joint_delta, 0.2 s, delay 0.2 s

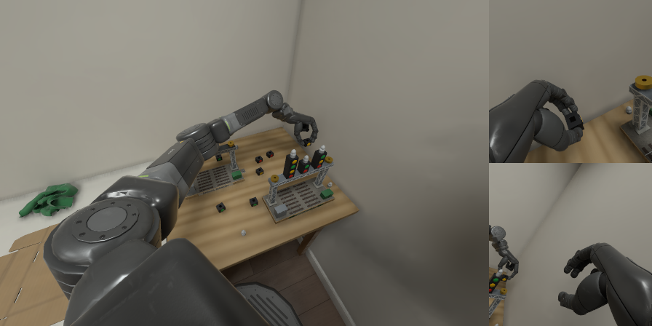R joints 48 20 4 136 57 -88 11, 435 -131 407, 54 49 -68, 55 41 73, 31, tips 14 23 124, 24 70 125, 6 70 125, -10 40 66, -22 39 59. L joints 71 38 -57 57 103 -56 -26, 654 217 145, -2 -39 -92, -81 54 -21, 24, tips 15 -25 124, 23 -65 125, 6 -63 125, -10 -41 57, -22 -41 52. Torso joints 259. Base. Head 40 43. Camera 90 54 588, 51 47 -73, 64 -77 -5

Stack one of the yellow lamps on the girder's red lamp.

R500500500500500500500501t500500500i500501500m500500500r500500500l501500500 L580527532457510389496485t500486497i499506498m500507497r500500500l500499499 E499500
